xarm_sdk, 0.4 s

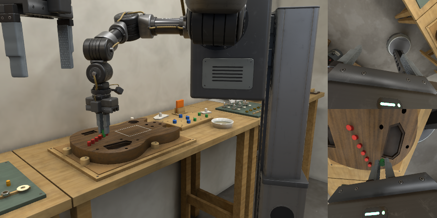R 477 -46 122, 0 0 -100, -98 21 0, 14. L 322 461 403, 0 0 -100, 0 -100 0, 110. Base. Camera 33 863 443, 23 -94 -24, -97 -23 -1
right.set_servo_cartesian([477.2, -46.4, 121.7, 179.7, -0.1, -101.9])
right.set_gripper_position(111)
left.set_servo_cartesian([322.1, 460.6, 403.4, -179.9, 0.0, 0.0])
left.set_gripper_position(850)
base.move(0.0, 0.0, 0.0)

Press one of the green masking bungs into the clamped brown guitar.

right.set_servo_cartesian([487.9, -9.5, 115.6, 179.9, 0.0, -101.9])
right.set_gripper_position(56)
left.set_servo_cartesian([321.7, 460.7, 403.1, -180.0, 0.0, 0.0])
